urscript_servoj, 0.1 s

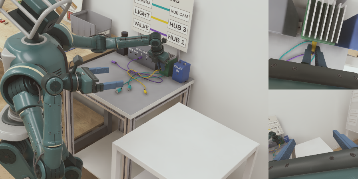R joints 36 44 31 141 -100 86 11, 376 -271 427, 86 50 -7, 50 -86 8, 110. L joints 52 49 -34 66 41 -88 51, 573 521 55, 24 27 -93, 77 -63 1, 12. Torso joints 401. Base. Camera 489 -1444 1100, -3 85 -52, 100 7 6
servoj([0.6273, 0.7641, 0.5446, 2.4608, -1.7473, 1.5091, 0.1984]) # right
rq_move(0) # right
servoj([0.9130, 0.8572, -0.5944, 1.1552, 0.7212, -1.5339, 0.8936]) # left
rq_move(228) # left
set_torso([0.401])
set_base([0.000, 0.000, 0.0000])

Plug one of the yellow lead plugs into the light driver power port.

servoj([0.6276, 0.7644, 0.5423, 2.4607, -1.7487, 1.5083, 0.1989]) # right
servoj([0.9263, 0.8479, -0.5941, 1.1251, 0.7267, -1.5311, 0.8769]) # left
rq_move(200) # left
set_base([0.000, 0.000, -0.0001])
